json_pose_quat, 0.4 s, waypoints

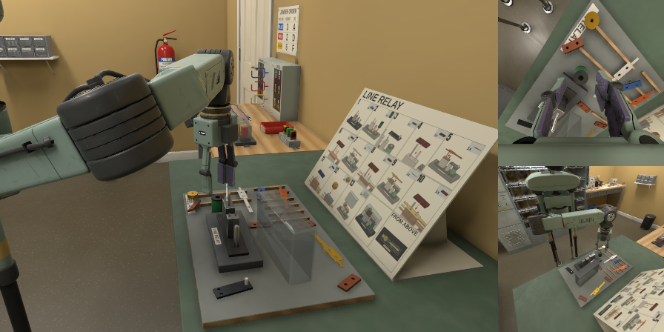R 589 217 941, 0 0 -100, 54 84 0, 51. Base. Camera 696 -510 1266, -5 93 -37, 100 5 1
{"arm": {"position": [0.589, 0.217, 0.941], "rotation": [0.000, -0.283, -0.959, 0.000], "gripper": 0.051}, "base": [0.000, 0.000, 0.000]}

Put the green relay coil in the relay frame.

{"arm": {"position": [0.589, 0.217, 0.908], "gripper": 0.043}}
